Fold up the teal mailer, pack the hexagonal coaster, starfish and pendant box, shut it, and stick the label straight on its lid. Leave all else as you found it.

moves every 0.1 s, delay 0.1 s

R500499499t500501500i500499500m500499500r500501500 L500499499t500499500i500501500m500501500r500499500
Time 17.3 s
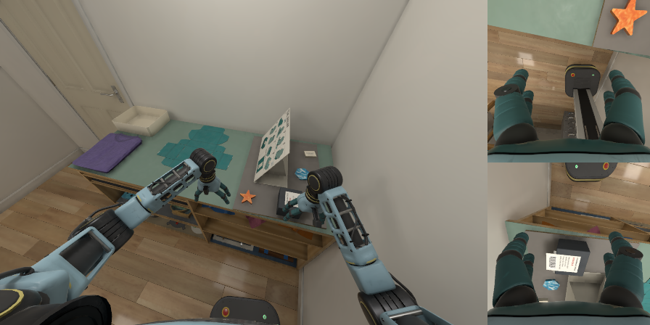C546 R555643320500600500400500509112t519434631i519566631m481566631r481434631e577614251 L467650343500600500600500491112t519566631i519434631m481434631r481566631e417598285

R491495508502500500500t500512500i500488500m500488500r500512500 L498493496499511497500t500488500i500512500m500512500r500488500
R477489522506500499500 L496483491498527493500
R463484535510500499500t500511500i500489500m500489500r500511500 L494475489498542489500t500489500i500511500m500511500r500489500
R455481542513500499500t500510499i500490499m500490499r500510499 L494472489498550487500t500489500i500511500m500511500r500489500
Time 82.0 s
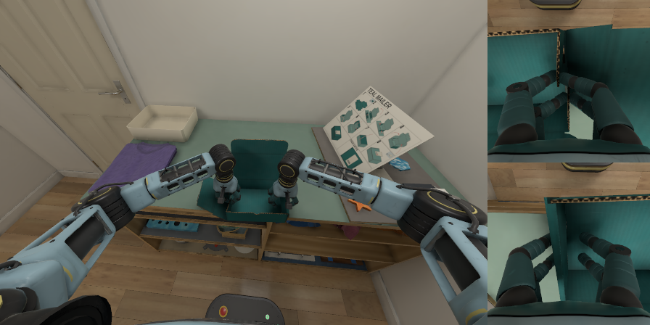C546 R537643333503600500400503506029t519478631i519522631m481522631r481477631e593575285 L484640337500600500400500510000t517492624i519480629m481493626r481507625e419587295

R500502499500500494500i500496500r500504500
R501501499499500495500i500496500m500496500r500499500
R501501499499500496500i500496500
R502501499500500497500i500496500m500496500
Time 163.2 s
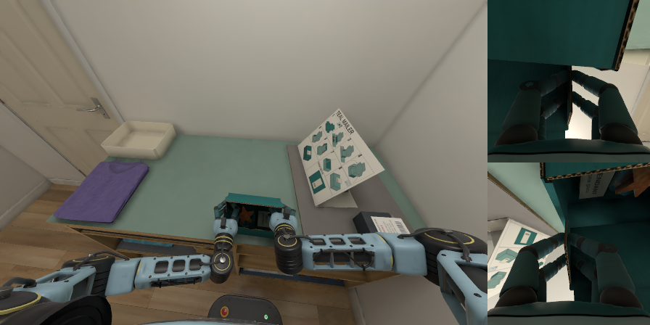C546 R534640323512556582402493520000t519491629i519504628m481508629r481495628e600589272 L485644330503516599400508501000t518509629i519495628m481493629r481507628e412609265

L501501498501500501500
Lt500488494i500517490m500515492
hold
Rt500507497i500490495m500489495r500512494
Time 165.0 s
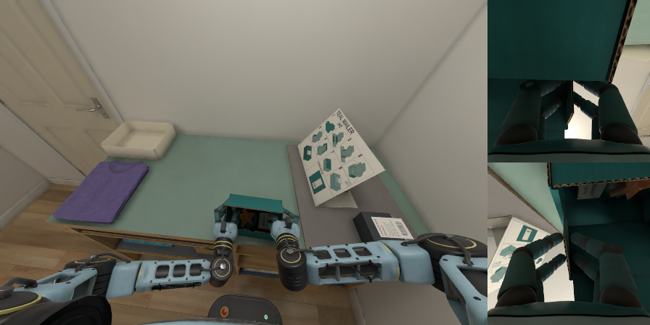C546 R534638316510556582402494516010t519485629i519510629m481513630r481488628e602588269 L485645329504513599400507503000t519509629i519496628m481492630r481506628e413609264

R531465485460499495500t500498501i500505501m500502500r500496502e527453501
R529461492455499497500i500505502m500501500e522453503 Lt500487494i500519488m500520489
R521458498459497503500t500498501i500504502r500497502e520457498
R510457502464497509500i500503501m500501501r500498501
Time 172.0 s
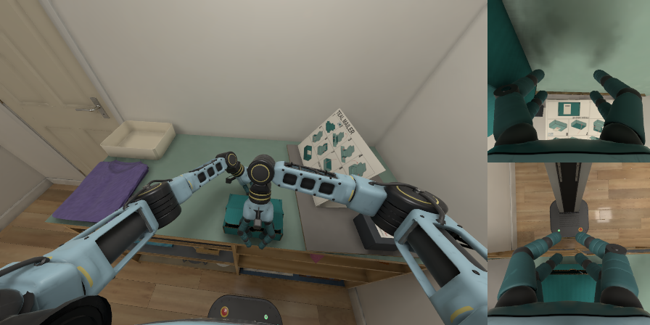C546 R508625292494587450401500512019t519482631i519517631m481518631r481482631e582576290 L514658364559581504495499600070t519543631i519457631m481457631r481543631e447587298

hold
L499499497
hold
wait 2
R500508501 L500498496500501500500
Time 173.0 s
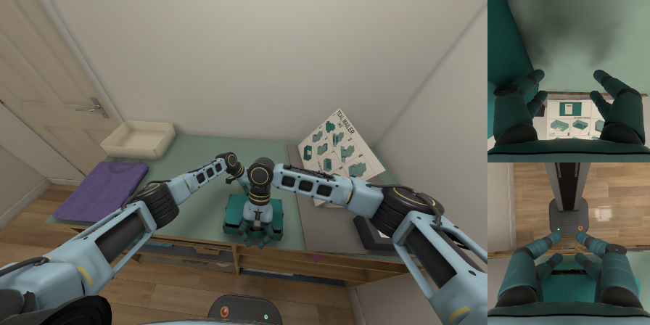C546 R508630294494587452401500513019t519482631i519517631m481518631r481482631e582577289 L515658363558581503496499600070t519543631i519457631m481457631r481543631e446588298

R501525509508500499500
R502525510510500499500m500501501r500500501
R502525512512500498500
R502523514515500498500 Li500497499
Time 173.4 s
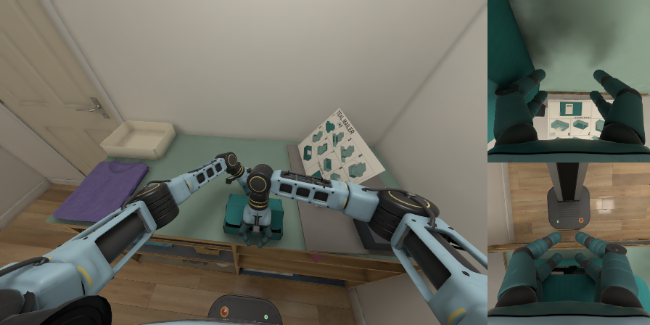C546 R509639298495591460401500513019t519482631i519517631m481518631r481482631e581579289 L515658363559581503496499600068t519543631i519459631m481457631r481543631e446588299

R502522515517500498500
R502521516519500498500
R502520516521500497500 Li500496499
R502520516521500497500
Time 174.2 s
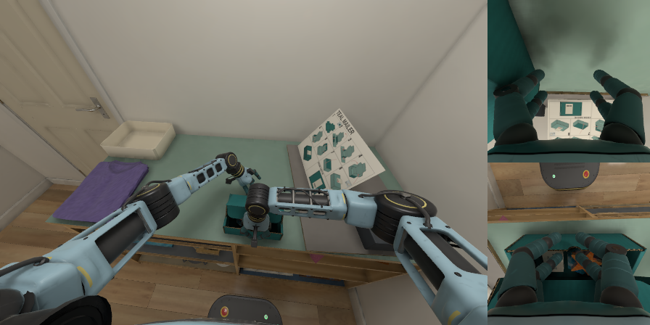C546 R510652308501600499401501513019t519482631i519517631m481518631r481482631e581580288 L515658363559581503496499600070t519543631i519457631m481457631r481543631e446588298

R500500500
Rm500500499r500499500
hold
L498489498
L495470497e474493505
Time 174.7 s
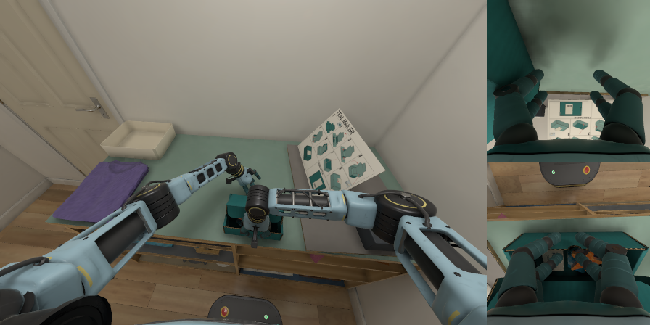C546 R510653309501600500401501513019t519482631i519517631m481518631r481482631e581580288 L515658363558581503496499600071t519543631i519456631m481457631r481543631e445588298

L489455492i500498499
L480451483
L475456472i500501500
L474463462i500502500
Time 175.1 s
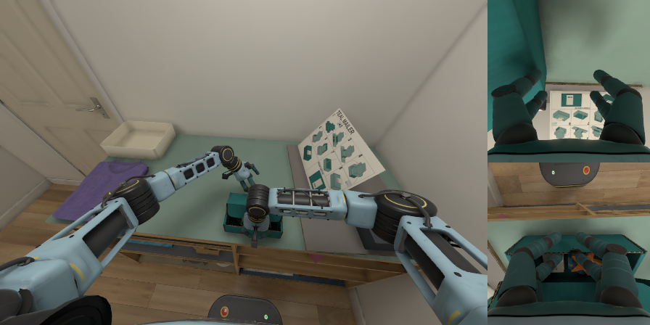C546 R510652309501600500401501513019t519482631i519517631m481518630r481482631e581580288 L511645360558581504496498600073t519543631i519454631m481457631r481543631e434586299

L480471456
R500500499501500500500m500500501r500500501 L489480455i500502500
R500499499503500500500 L497490460
R500498499507500499500 L502499467
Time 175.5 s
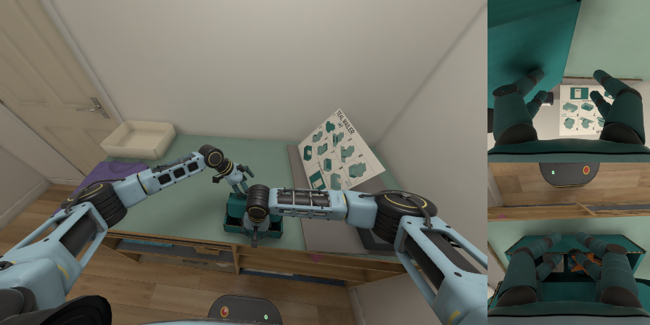C546 R510652309501600501401501513019t519482631i519517631m481518631r481482631e582580288 L505636347558581505495498600067t519543631i519460631m481457631r481543631e416584295

R501497499511501498500 L503506476
R501496499516501498500 L502510483499501500500i500490501
R500496497520501497500r500500499 L501512487i500486501
R500497494523500497500 L501512490i500483501e499502498
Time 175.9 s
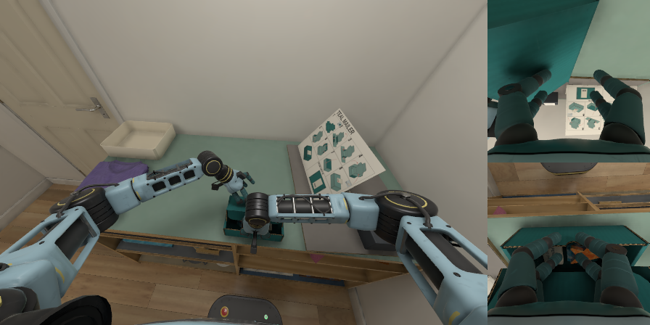C546 R511652309503599514401501513019t519482631i519517631m481518631r481482632e582580288 L505637340558581504496498600059t519543631i519467630m481457631r481543631e412585292

R499498491524500497500 L501512491i500482500
R498499488524500497500 L500513492i500482500
R498499489520500498500 L500512493i500483499
Li500483499
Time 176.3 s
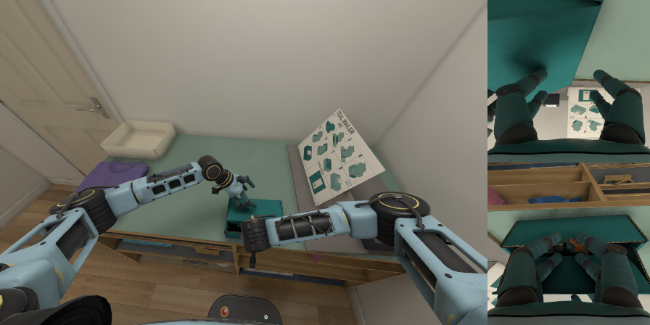C546 R510652307506592540401501513019t519482631i519517631m481518631r481482631e581581288 L505640338558581503496499600066t519543631i519461631m481457631r481543631e411585292

Li500484499
R500498499
Li500486499
Li500486499
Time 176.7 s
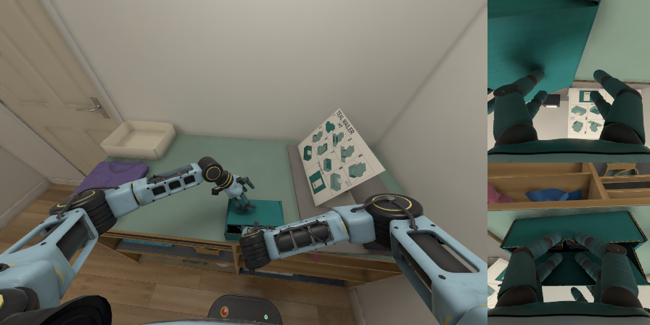C546 R510652305507588546401501513019t519482631i519517631m481518631r481482631e579583288 L505641337558581503496499600070t519543631i519457631m481457631r481543631e411586292

R502498498m500501499 L501505496
R509494492496500501500 L500507493
R518489485492500501500e521489497 L500510490
R525485481489500502500 L500512487
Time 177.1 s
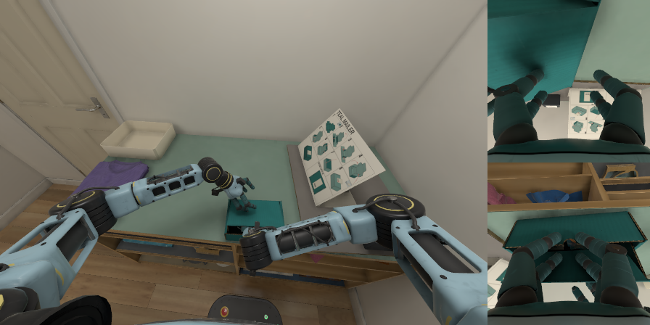C546 R511651304506589544401501513019t519482631i519517631m481520631r481482631e580583287 L505641337559581503496499600071t519543631i519456631m481457631r481543631e411586291

R530484481488501502500 L500514486
R532483484487501502500m500497499 L500516486
R533483488486501502500 L500516485
R534483489485501502500 L501515486i500491499
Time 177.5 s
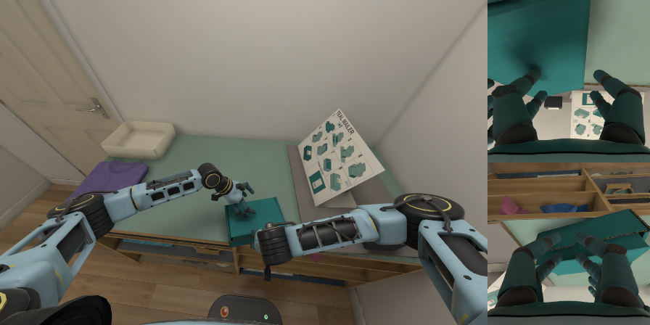C546 R520646298504595532401500513019t519482631i519517631m481518630r481482631e591578285 L505645333558581503496499600076t519543631i519451631m481457631r481543631e410587290

R533484491486500501500m500500501 L501513487i500496499
R524488493490500501500 L501511490i500499500
Li500502500
R504498497497500500500 L500503497i500504500
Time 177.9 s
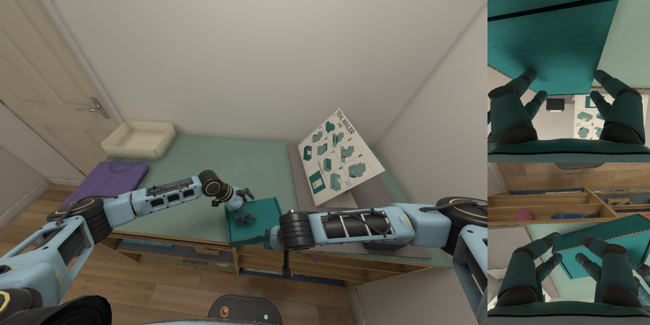C546 R530641295502598519401500513019t519482631i519517631m481518631r481482631e602572279 L505649329558581503496499600080t519543631i519447630m481457631r481543631e409589288

Lt500498500i500502501m500502500r500498500
Lt500493500i500511502m500510500r500489500
Lt500488500i500520502m500518499r500482499
R511500502507498498500t500498500i500503500m500502499r500498500 L499493500500499501500t500479497i500535498m500531494r500469494
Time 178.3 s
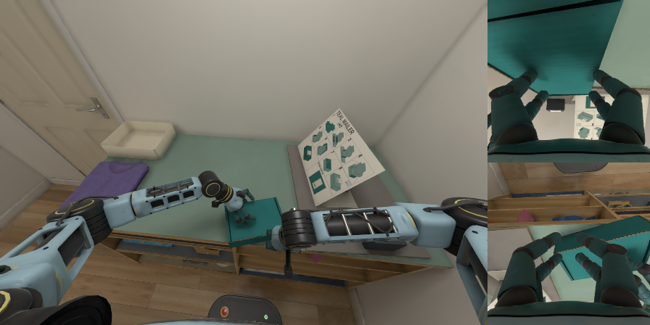C546 R531641295503598517401500513019t519482631i519517631m481518631r481482631e604571279 L505649329558581503496499600076t519541631i519449631m481461631r481538631e409589288

R529501507519493495500 L496479501499496502500t500468492i500550489m500542485r500459485
R547502511530489489500m500502500 L491471504498491504500t500467489i500549482m500539481r500461481
R556501512535488483500m500501500e524495473 L485471507496484507500t500471488i500538479m500533481r500467481
R557501510536487481500 L481481509494480509500t500510506i500483506m500486508r500513508
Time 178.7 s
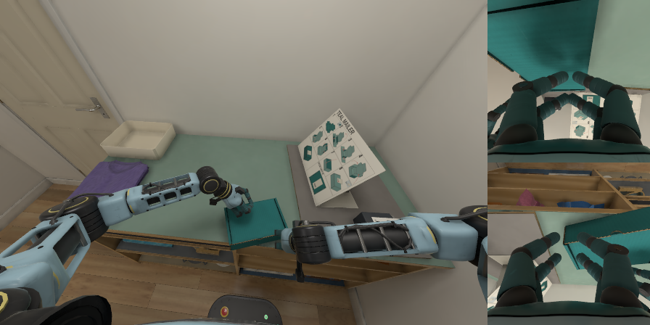C546 R541642298507592538400506506024t519480631i519520631m481520631r481480631e609570274 L503643330556583505490500600000t519509623i519497622m481495623r481505623e407587288

R540500506526490486500 L483490508495483507500t500503508i500489510m500490508r500510508
R522500502 Lt500505507i500490509m500492507r500508507
Lt500500502i500497503r500502503
Lt500497500i500503501m500502501r500498501
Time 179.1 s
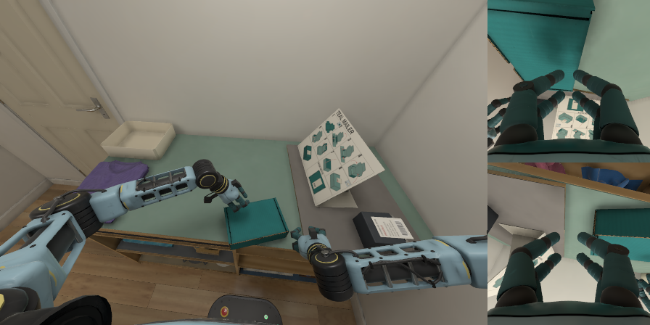C546 R553642301514577563402519499024t519480631i519520631m481520631r481480631e615569266 L498639333548587510473504596011t519514631i519486631m481486630r481514630e405584289

Lt500493497i500510496m500509496r500491496
Lt500498500i500501500m500502500r500499500
R497499498499501501500 L502499498501501500500t500494498i500510496m500510496r500490496
R493499497496503502500 L505499497501504499500t500487494i500520489m500521489r500479489
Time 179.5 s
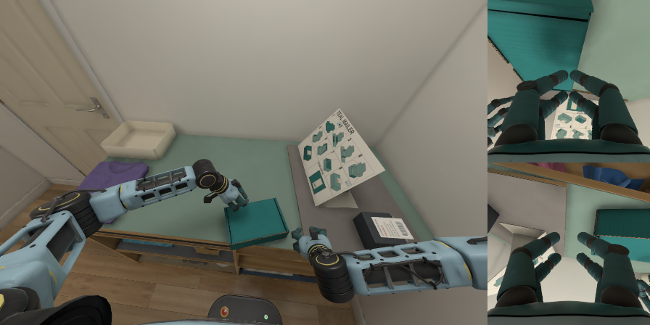C546 R554642301515576563402520499024t519480631i519520631m481520631r481480631e615569265 L498639333548587510473504596002t519510630i519491629m481491629r481509629e405584289

R499500498499500501500 L503499498500501500500t500498499i500503499m500503499r500497499
R520502501511491497500e518498468 L493500504497491504500t500504502i500494503m500495503r500505503
R541502502522482491500e531495437 L482499509494481509500t500505502m500494503r500506503
R555502498528477483500e533494420 L475498512492474512500t500503502m500496502r500504502
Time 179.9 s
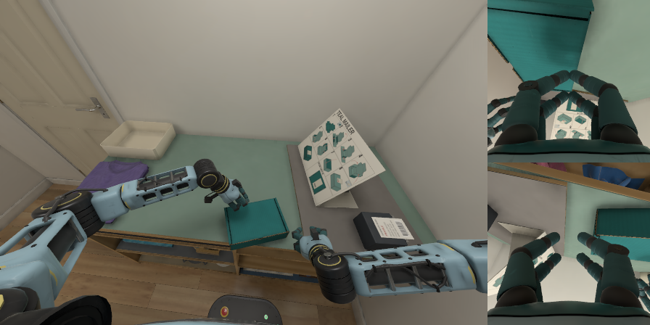C546 R556642302513574566402520496024t519480631i519520631m481520631r481480631e617569263 L498639333546588510470505595000t519509630i519492629m481492630r481508630e406584289

R561501493527476477500e525488423 L473498512492472513500
R563501489525477473500e517483431 L472498513492471513500
R565501486522478470500e511478443 L470499515491471513500
R568501481519479468500 L470500516491470514500
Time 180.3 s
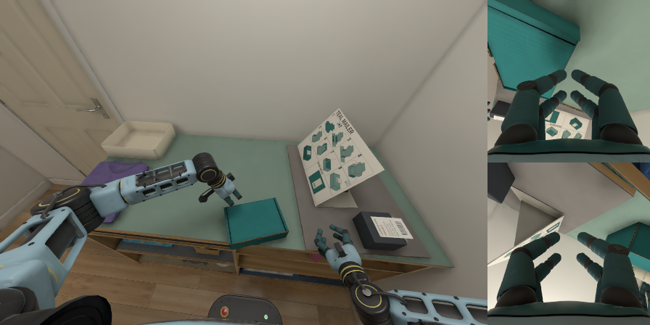C546 R578642301507545589416551481024t519480631i519520631m481520631r481480631e626564235 L487639339527595513438507578006t519511631i519489631m481489631r481511631e406582292

R572502477515480467500 L470499516491470514500
R574502474513481467500 L471499515491471514500
R576503475511483467500 L471498514491471514500
R576503477509485469500 L470499515491471513500
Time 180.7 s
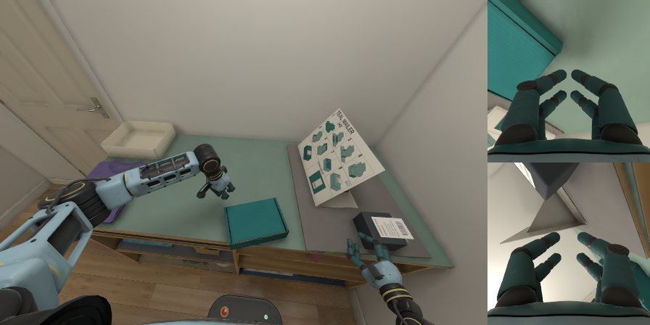C546 R599642295500530596442578476024t519480631i519520631m481520631r481480631e627558225 L478639343511599510417504556006t519511631i519489631m481489631r481511631e409580294

R576504482507486471500 L474499512492475512500
R577506485505488472500 L483499508495484508500
R577507490504489474500
R577507495504491477500
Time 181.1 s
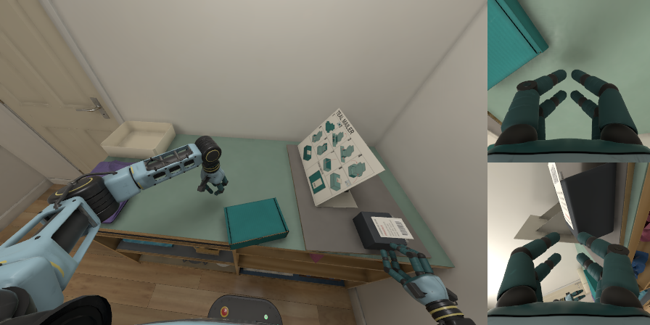C546 R625644289493523597475594476024t519480631i519520631m481520631r481480631e627555222 L470639347497600502405497532006t519511631i519489631m481489631r481511631e412579297

R576507502504493480500
R576508509503495484500
R563507513502497489500
R539503511
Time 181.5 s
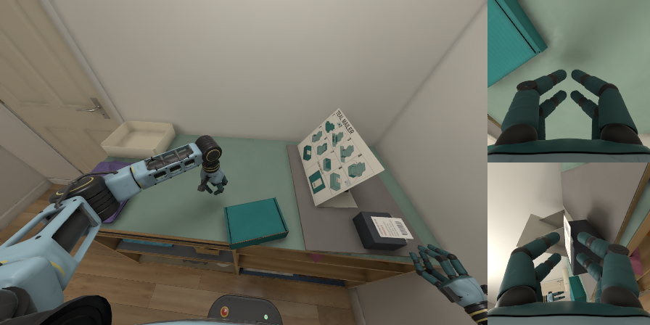C546 R653647290487521597500598479024t519480631i519520631m481520631r481480631e626567231 L470639347496600502405496532006t519511631i519489631m481489631r481511631e413579297

hold
hold
R499499499500502499500
hold
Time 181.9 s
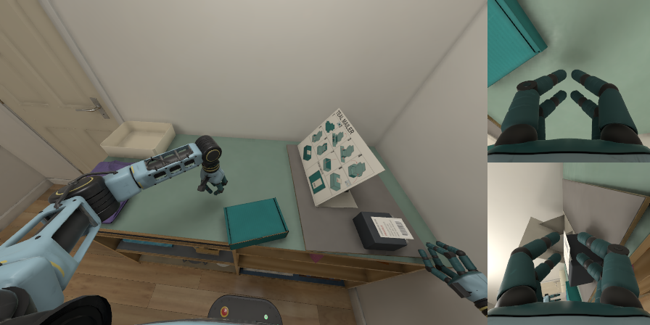C546 R657647292488521597502598479024t519480631i519520631m481520631r481480631e625570233 L470639347496600502405496532006t519511631i519489631m481489631r481511631e412579297

hold
hold
hold
L498500500
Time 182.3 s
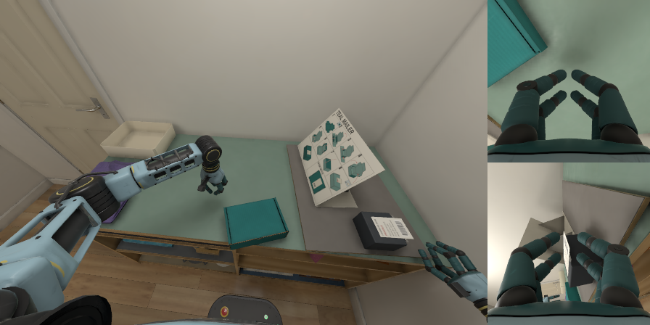C546 R657647292489521597502598479024t519480631i519520631m481520631r481480631e625570233 L470639347496600502405496532006t519511631i519489631m481489631r481511631e412579297

R497498499 L498501501
hold
hold
hold
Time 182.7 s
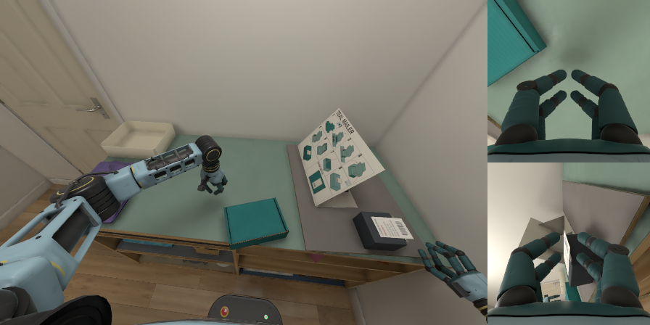C546 R657647292489521597502598479024t519480631i519520631m481520631r481480631e625569233 L470639347496600502405496532006t519511631i519489631m481489631r481511631e413579297

R496502511
R493504521
R491504528
R491503526
